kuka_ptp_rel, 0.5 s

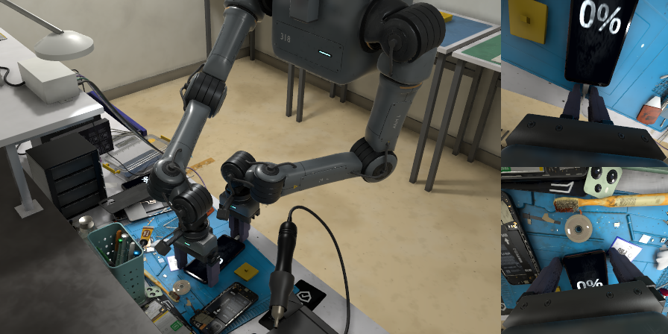R joints 44 -12 -46 40 -68 -64 -86, 488 71 17, 0 0 -100, 23 -97 0, 88. L joints -6 -6 -20 100 -52 -99 -95, 325 32 16, 0 -1 -100, 24 -97 0, 19. Torso joints 469. Base. Camera 946 801 910, -53 -63 -57, -76 64 1

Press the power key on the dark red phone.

R: PTP_REL {A1 -0.10, A2 0.08, A3 0.01, A4 0.18, A5 -0.13, A6 -0.06, A7 0.13}
L: PTP_REL {A1 -1.27, A2 -1.16, A3 0.62, A4 2.01, A5 -0.22, A6 -1.80, A7 -0.81}
L: GRIP(26.4)
